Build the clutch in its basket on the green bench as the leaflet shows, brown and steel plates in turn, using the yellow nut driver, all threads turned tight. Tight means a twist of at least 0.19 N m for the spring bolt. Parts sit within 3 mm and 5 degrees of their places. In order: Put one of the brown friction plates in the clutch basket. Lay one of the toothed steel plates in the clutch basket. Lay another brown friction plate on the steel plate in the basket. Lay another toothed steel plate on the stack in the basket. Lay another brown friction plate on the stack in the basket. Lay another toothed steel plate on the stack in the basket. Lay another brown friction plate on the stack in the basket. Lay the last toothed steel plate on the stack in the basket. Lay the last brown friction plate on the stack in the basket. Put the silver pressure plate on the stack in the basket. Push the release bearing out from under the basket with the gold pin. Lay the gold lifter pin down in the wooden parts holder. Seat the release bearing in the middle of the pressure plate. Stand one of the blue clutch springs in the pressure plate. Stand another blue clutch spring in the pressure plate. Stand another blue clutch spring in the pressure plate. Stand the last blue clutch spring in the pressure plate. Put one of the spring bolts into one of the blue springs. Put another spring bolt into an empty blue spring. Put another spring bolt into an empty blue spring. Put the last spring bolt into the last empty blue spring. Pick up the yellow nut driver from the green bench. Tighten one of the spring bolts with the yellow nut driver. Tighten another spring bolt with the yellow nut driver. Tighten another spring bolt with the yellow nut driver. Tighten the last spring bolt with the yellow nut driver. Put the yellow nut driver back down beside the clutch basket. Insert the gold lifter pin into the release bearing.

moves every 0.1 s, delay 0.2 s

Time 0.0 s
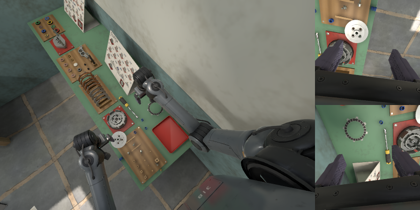C569 R482690337500600500423500437094e546647273 L427701269500600500423500437094e464650187 E461569

hold
B501502498
B502506492
B504513483
B506520474
B508526466
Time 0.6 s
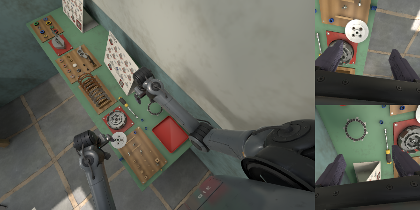C568 R483690337500600500422500438094e545647272 L427701270500600500422500438094e462650187 E461569

B510531458
B513537451
B515542444
B516546438
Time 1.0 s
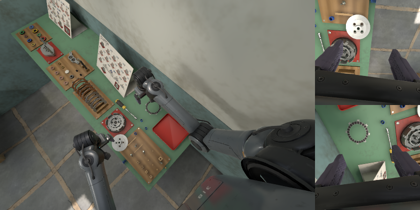C569 R488690336500600500421500439094e549647270 L430701270500600500421500439094e465650186 E461569

B518549433
B519553429
B520556425
B521558422
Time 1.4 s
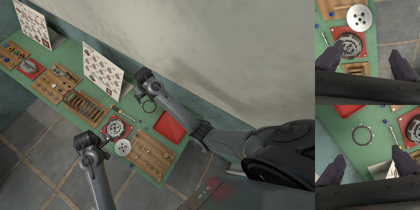C569 R486690335500600500419500441094e545647267 L427701270500600500419500441094e459650186 E461569

B523559419
B523560418
B523560419
B522559420
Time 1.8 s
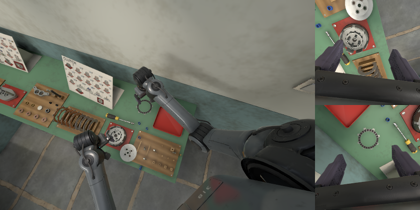C568 R479688336500600500419500442094e538644268 L420698272500600500419500442094e452648187 E461569

B522558421
B521556424
B520554427
B518551431
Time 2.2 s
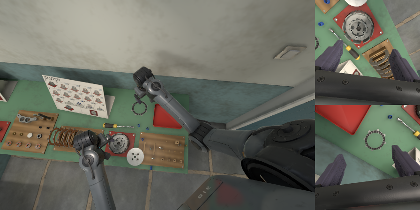C569 R484692334500600500419500441094e544648267 L425702270500600500419500441094e458652185 E461569

B516547436
B515543442
B513539449
B511533456
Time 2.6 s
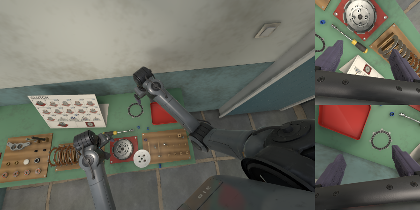C568 R484691337500600500420500440094e545647271 L427701271500600500420500440094e461651188 E461569

B509527463
B507522471
B505516479
B503509488
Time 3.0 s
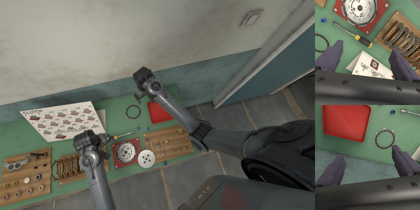C569 R484690335500600500422500438094e546646270 L427700267500600500422500437094e464650184 E461569

hold
hold
hold
hold
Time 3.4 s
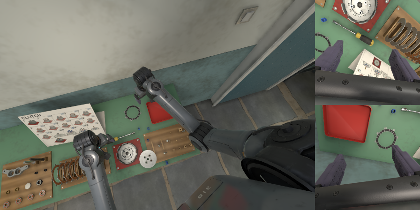C568 R483689336500600500423500437094e547645271 L428699268500600500423500437094e465649185 E461569

hold
R500503500e500503500 L500503500e500503500
R500511500e500511500 L500511500e500510500
R500519500e500518500 L500519500e500518500
R500523500e500521500 L500523500e500521500
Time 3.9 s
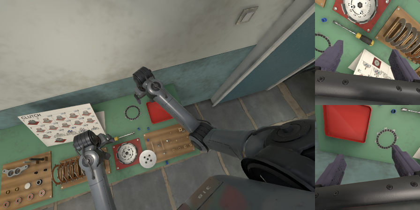C568 R483690336500600500423500437094e547647271 L428700268500600500423500437094e465651185 E461569

R500524500e500521500 L500524500e500521500
R500523500e500521499 L500523500e500520500
R500518500e500520500 L500518500e500520500
R500509500e500515501 L500509500e500515500
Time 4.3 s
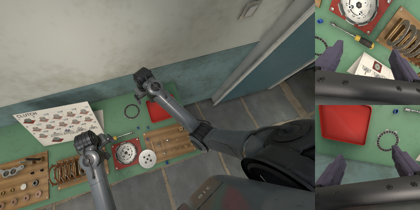C569 R482690339500600500423500436094e546646275 L427700271500600500423500436094e465649189 E461569

hold
hold
hold
hold
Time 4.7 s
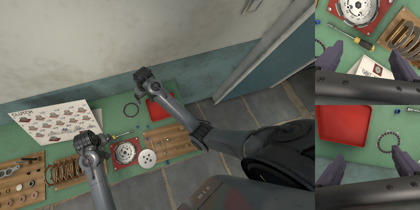C569 R482688330500600500422500437094e545645266 L426698262500600500423500437094e464648180 E461569

R498502488502497500500 L492502488503499506460
R495504474504493501500 L481503475508498512460
R492508455505488502500 L471505458512498517460
R489509445507484503500 L464506451515500521500
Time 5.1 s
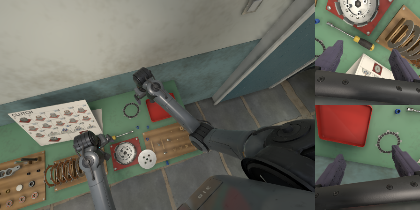C569 R481689327500600502425501434094e548646263 L424699259494600504423497436094e462649171 E461569

R488509440507483504500 L461507449515503521460
R488509439505482505500 L459507450515506518460
R487508440503482506500 L459508453515510515468e514479441
R487508440502482506500 L459510454515514512500e508477450
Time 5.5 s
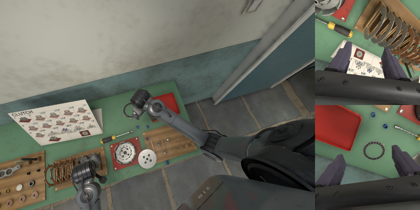C569 R476693303493599511442505419094e561649254 L408702238466591524424489436054e459643137 E461569

R486509439501482507500 L460512456514516507500e492476459
R486508438499482508500 L462513460513518502500
R486508438497482509500 L464515465512519498500
R487508441497483509500 L468516470511518495500
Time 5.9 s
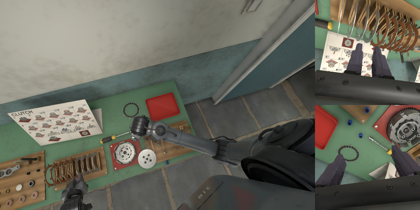C569 R470696276480597511466504406094e570649249 L390706219462577551413490451022e457633119 E461569

R490506454497487507500 L477515486507512496500
R494503471497492505500 L488514502503505498500
R498502487 L497510507501502499500
R499501496499499501500 L499504502
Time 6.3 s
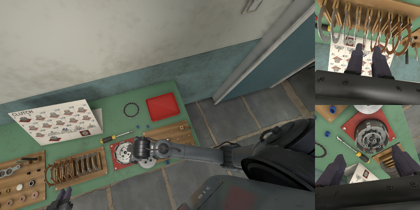C569 R465699253468595501487497401094e574649244 L379712210478571567405499470022e444630120 E461569

hold
R500500500
hold
hold
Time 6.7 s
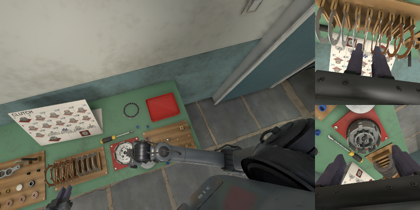C569 R465699251466594499489495401094e574649243 L378714211480571568404500471022e443630121 E461569

L499504506
L498508514
L496512521
L495515523
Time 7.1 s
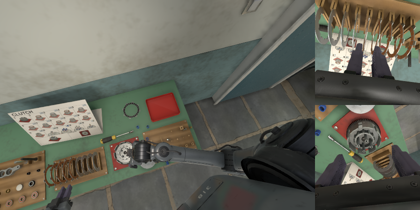C569 R465699251466594499489495401094e574649243 L378716213480571568404500471022e442632123 E461569

L495516522
L496516519
L497513514
L498508508
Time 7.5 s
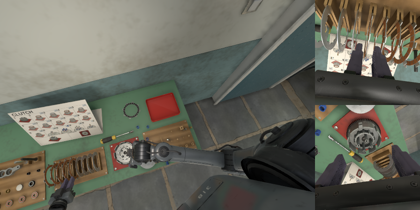C569 R465699251466594499489495401094e574649243 L376722222480571568404500471022e439636133 E461569

L498504503
hold
hold
L501500500500500500478
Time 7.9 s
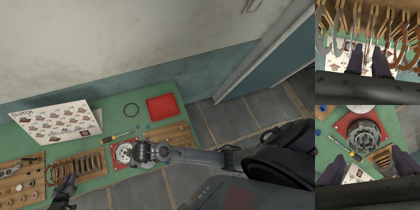C569 R465699251466594499489495401094e574649243 L375725225480571568404500471022e438637136 E461569

hold
hold
hold
hold
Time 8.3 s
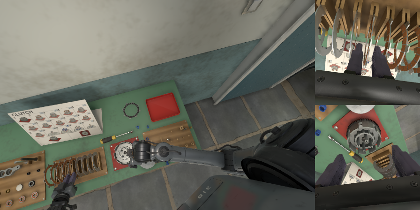C569 R465699251466594499489495401094e574649243 L375725225479571568404500471011e438637136 E461569

hold
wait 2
L500491500
L500481499
L500469497
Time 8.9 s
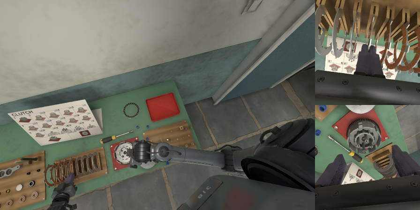C569 R465699251466594499489495401094e574649243 L375725225479571567404500471002e439637135 E461569

R500500500 L500458495
L502451490
L505449486500498500500
L507453490498493499500
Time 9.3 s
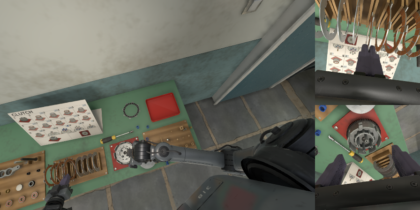C569 R465699251466594499489495401094e574649242 L375709224479571567404500471002e439632125 E461569

L509458499497487499500
L511465510497479499500
L516472517499472498500
L524480521503471497500
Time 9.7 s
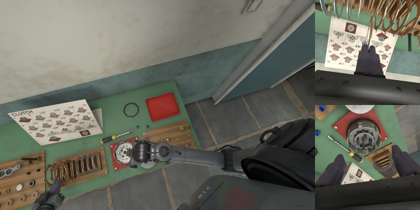C569 R465699251466594499489495401094e574649243 L378689221470574561410499457002e446630118 E461569

L530487521508474496500
L536496520514477494500
L541503520519479492500
L546512519523483490500
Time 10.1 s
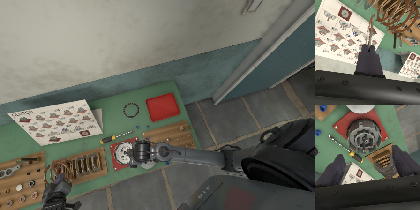C569 R465699251466594499489495401094e574649243 L390682230452572550434509425002e465638125 E461569

L549519517526486488500
L550525515528490485500
L550527514529493484500e530491497
L549529512528496483500e520493497
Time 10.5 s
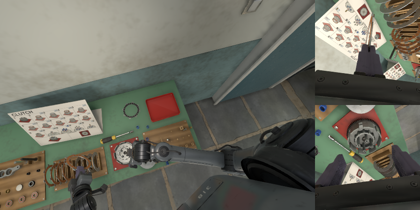C569 R465699251466594499489495401094e574649242 L410688237450561562459547422002e488638128 E461569

L548531510528499481500e514496501
L548533509528501480500e508500506
L546533508527501480500e501505511
L541532507524502481500
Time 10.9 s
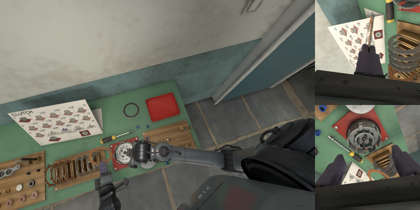C569 R465699251466594499489495401094e574649243 L432701242461542582481583448002e495636129 E461569

L535532505521503484500
L521527502513502490500
L507520501
L501511501
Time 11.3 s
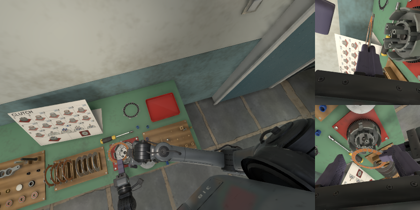C569 R465699251466594499489495401094e574649243 L448715245471521593505598480002e491641137 E461569

hold
hold
L500500499
L500501499
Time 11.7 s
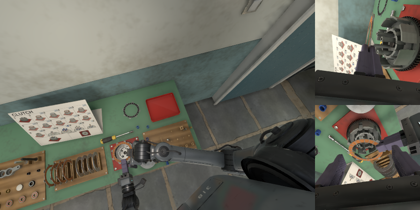C569 R465699251466594499489495401094e574649243 L449719245472520594506598481002e490642138 E461569

L500505499
L500509500
L500514500
L500518500
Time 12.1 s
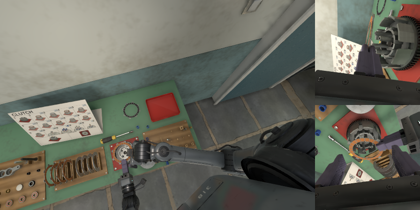C569 R465699251466594499489495401094e574649243 L449721245472520594506598481002e489642139 E461569

L500517499
L500514500
L500511500
L500507500
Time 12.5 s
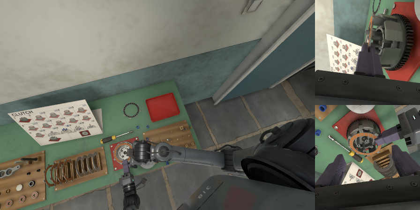C569 R465699251466594499489495401094e574649243 L450728244472520594506598481002e485645144 E461569

hold
L500501500
hold
hold
L500500499500500500510
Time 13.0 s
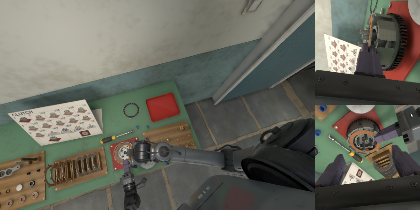C569 R465699251466594499489495401094e574649243 L450730245472520594506598481002e484645146 E461569

L500500499500500500507
hold
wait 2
L501500498
L501499495
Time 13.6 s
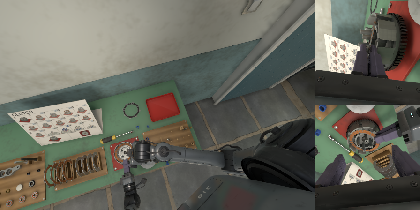C569 R465699251466594499489495401094e574649243 L449730244472520594506598481007e484645145 E461569

L503498491
L503496489
L503492490
L501489494
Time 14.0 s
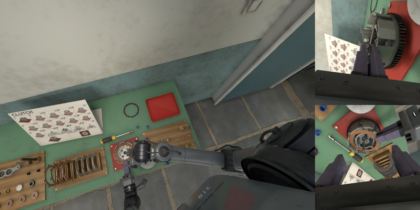C569 R465699251466594499489495401094e574649243 L450730242472520594506598481008e486644142 E461569

L501489498
L500490500
hold
hold
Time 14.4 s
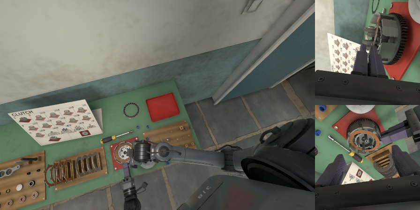C569 R465699251466594499489495401094e574649243 L451725240472520594506598481008e489642138 E461569

hold
L499500505
L498501509
L498503511
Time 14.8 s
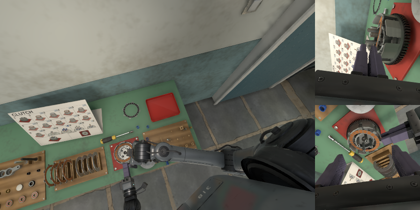C569 R465699251466594499489495401094e574649243 L451725240472520594506598481008e488642139 E461569

L498506510
L498508506
L499510502500499500500
L500509499
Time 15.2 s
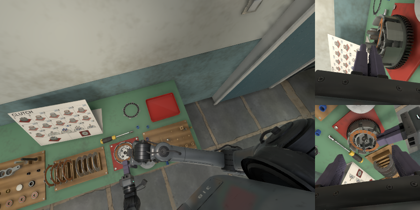C569 R465699251466594499489495401094e574649243 L450726244472520594506598481008e487644143 E461569

L500504500
L501496497
L502489494
L502487493
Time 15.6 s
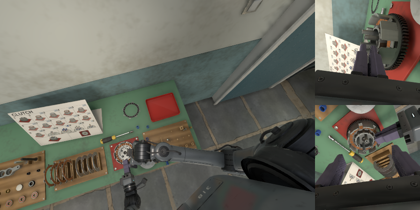C569 R465699251466594499489495401094e574649243 L450729244471520594506598481008e486644144 E461569

L502488495
L501492497
hold
hold
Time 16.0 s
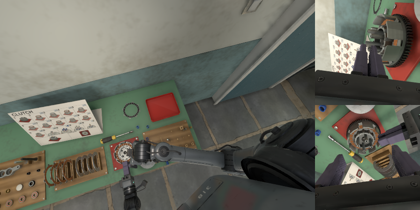C569 R465699251466594499489495401094e574649243 L451724242471520594506598481008e490642139 E461569

hold
L496497496497502505514
L491493490493505512500
L486490482488507519500
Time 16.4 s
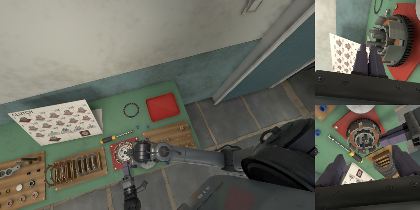C569 R465699251466594499489495401094e574649243 L450723241472521594503598479008e489642138 E461569

L481488479484509524500
L478488479482511526500
L476489481482512526500
L474491483482512525500
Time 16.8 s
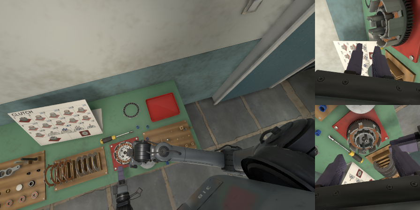C569 R465699251466594499489495401094e574649243 L442718232475533591467586460022e484637125 E461569

L473492485482512525500
L472494487481513524500
L470496489481515523500
L468498492481516522500e459491490
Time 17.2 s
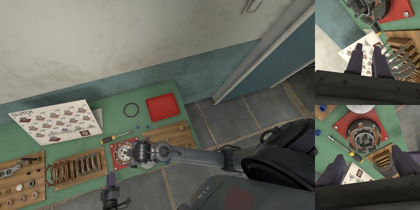C569 R465699251466594499489495401094e574649243 L430715226477549584431553450022e473631115 E461569

L466500495480517521500
L465502498480517519500
L467504502483516517500
L477509507489511510500
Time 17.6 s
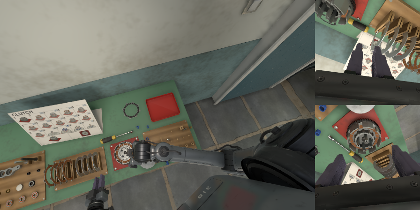C569 R465699251466594499489495401094e574649243 L416715223479565573408513462022e455628113 E461569

L488512510495505504500
L497509507
L500503502
hold
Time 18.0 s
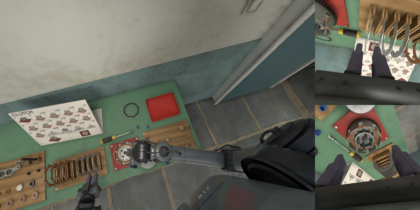C569 R465699251466594499489496401094e574649243 L409718226480570568404500471022e447630118 E461569

L500500500
L500501502
L498506506
L496512511499500500500
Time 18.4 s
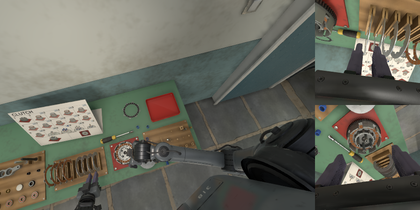C569 R465699251466594499489495401094e574649243 L409719227480570568404500471022e448631119 E461569

L495516516
L495517517
L497513513
L498508508
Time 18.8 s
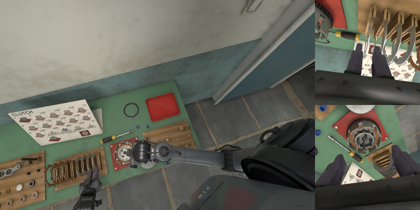C569 R465699251466594499489495401094e574649243 L407725233480571568404500471022e447635126 E461569

L499504503
L499502501
hold
L500500500500500500478
